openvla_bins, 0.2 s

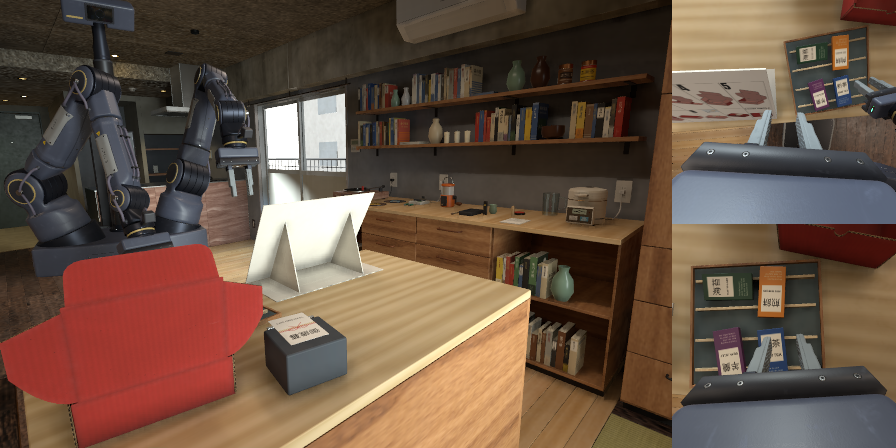R -423 145 895, 38 91 -14, -64 16 -75, 35. L -263 -90 1050, 14 99 -1, -85 12 -52, 35. Base. Camera 1206, -2 -98 -19

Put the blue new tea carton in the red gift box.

127 128 151 129 122 127 81 137 123 158 130 128 128 81 128 128 128
